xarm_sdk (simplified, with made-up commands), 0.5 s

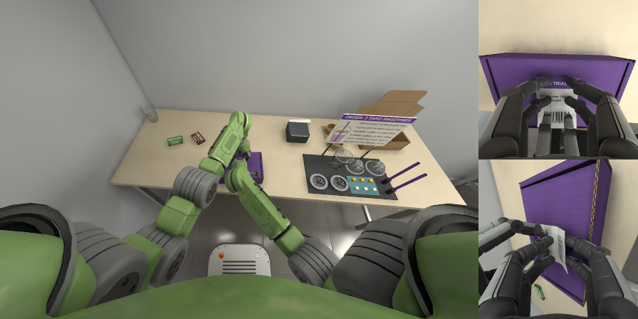R 495 -2 98, 63 -2 -78, -77 2 -63, 12, tips 19 -14 146, 18 14 147, -18 14 147, -18 -13 146. L 557 -3 94, 0 0 -100, 0 -100 0, 21, tips 19 19 147, 18 -19 147, -18 -18 147, -18 19 147. Base. Head 0 57. Camera 101 0 786, 54 0 -84, 0 -100 0
right.set_servo_cartesian([495.4, -2.4, 98.1, -140.8, -0.2, -92.0])
right.set_gripper_position(80)
right.move_thumb(18.6, -14.0, 146.3)
right.move_index(18.4, 13.9, 146.9)
right.move_middle(-18.4, 14.1, 147.2)
right.move_ring(-18.4, -13.5, 146.2)
left.set_servo_cartesian([557.2, -2.7, 94.2, 179.9, -0.1, 0.1])
left.set_gripper_position(142)
left.move_thumb(18.6, 18.5, 146.8)
left.move_index(18.4, -18.5, 146.6)
left.move_middle(-18.4, -18.5, 146.8)
left.move_ring(-18.4, 19.0, 146.8)
base.move(0.0, 0.0, 0.0)
head.move(0.1, 57.0)

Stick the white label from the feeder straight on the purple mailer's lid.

right.set_servo_cartesian([462.9, -1.9, 107.1, -140.8, -0.2, -92.0])
right.set_gripper_position(86)
right.move_thumb(18.6, -14.6, 146.5)
right.move_index(18.4, 14.1, 146.7)
right.move_middle(-18.4, 15.8, 146.3)
right.move_ring(-18.4, -13.5, 146.0)
left.set_servo_cartesian([556.1, -1.9, 87.4, 179.8, 0.2, 0.1])
left.set_gripper_position(175)
left.move_thumb(18.9, 18.7, 146.9)
left.move_index(18.4, -22.5, 147.7)
left.move_middle(-18.4, -20.5, 148.4)
left.move_ring(-18.4, 20.6, 147.4)
base.move(0.1, -0.1, 0.0)
